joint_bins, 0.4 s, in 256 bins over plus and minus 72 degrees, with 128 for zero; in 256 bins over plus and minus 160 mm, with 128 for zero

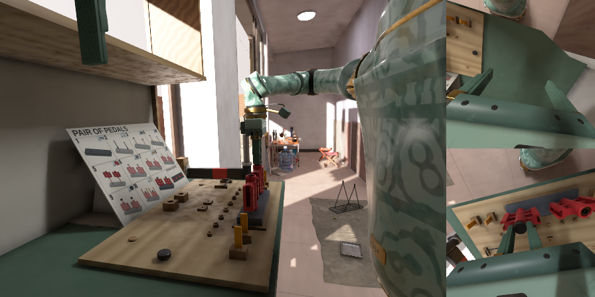R joints 127 74 -118 133 125 -101 90, 372 -314 947, 0 0 -100, 4 100 0, 25. L joints 136 51 -99 101 163 -131 99, 460 268 1141, 0 0 -100, 0 100 0, 110. Torso joints 269. Base. Camera 299 397 1078, 24 -96 -13, -97 -24 -5

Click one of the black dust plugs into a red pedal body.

126 128 128 127 126 130 127 1 128 128 128 128 128 128 128 255 128 128 128 128
